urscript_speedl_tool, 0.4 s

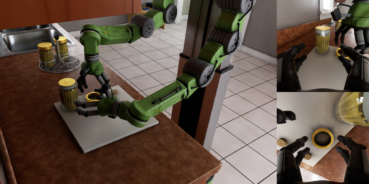R -175 593 950, 0 100 0, -95 0 30, 79, tips 19 -48 147, 18 47 147, -18 47 147, -18 -48 147. L -175 559 816, -79 21 58, 59 0 81, 94, tips 18 55 146, 18 -55 147, -18 -55 147, -18 55 147. Base. Camera 1555, 2 53 85, 100 -4 0

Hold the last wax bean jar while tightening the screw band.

speedl(in_tool([0.003, -0.003, 0.068, 0.00, 0.00, 0.00]), a=5) # right
rq_move(94) # right
set_thumb([0.000, 0.000, 0.000]) # right
set_index([0.000, 0.000, 0.000]) # right
set_middle([0.000, 0.000, 0.000]) # right
set_ring([0.000, 0.000, 0.000]) # right
speedl(in_tool([0.000, 0.000, 0.000, 0.00, 0.00, 0.00]), a=5) # left
rq_move(65) # left
set_thumb([0.000, 0.000, 0.000]) # left
set_index([0.000, 0.000, 0.000]) # left
set_middle([0.000, 0.000, 0.000]) # left
set_ring([0.000, 0.000, 0.000]) # left
set_base([0.000, 0.000, 0.000])
